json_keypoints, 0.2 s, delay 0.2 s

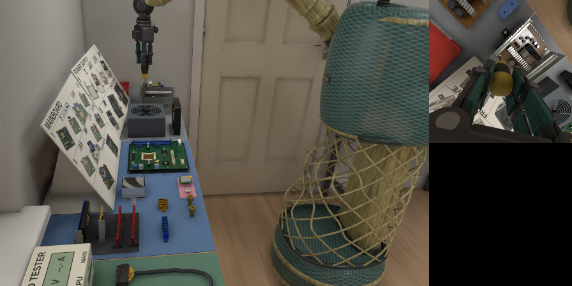R 932 -286 218, 0 -1 -100, -56 83 -1, 28. Base. Camera 808 1332 638, -12 -88 -45, -99 10 7
{"arm": {"points": [931.9, -284.7, 337.7, 945.4, -305.5, 217.9, 918.3, -265.7, 217.6]}, "base": [0.0, 0.0, 0.000]}

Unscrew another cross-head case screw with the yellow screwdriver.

{"arm": {"points": [932.0, -285.4, 329.0, 937.6, -294.4, 209.1, 926.3, -277.9, 209.0]}, "base": [0.1, 0.0, 0.001]}
